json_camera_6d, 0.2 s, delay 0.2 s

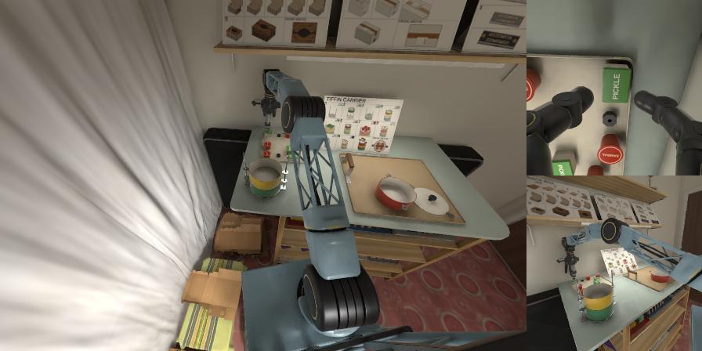R 31 -320 1111, -4 65 76, 10 -75 65, 44, tips 0 -35 176, 30 113 167, 0 32 178, -30 112 166. Base. Camera 696, 0 -67 -74
{"arm": {"position": [0.031, -0.320, 1.111], "rotation": [-0.994, -0.100, 0.038, 0.100, -0.751, 0.653], "gripper": 0.044, "thumb": [0.000, -0.035, 0.176], "index": [0.030, 0.113, 0.167], "middle": [0.000, 0.032, 0.178], "ring": [-0.030, 0.112, 0.166]}, "base": [0.000, 0.000, 0.000]}

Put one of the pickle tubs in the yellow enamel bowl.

{"arm": {"position": [0.036, -0.315, 1.130], "rotation": [-0.993, -0.110, 0.040, 0.108, -0.728, 0.677], "gripper": 0.044, "thumb": [0.000, -0.034, 0.176], "index": [0.030, 0.129, 0.152], "middle": [0.000, 0.032, 0.178], "ring": [-0.030, 0.136, 0.146]}, "base": [0.000, 0.000, 0.000]}
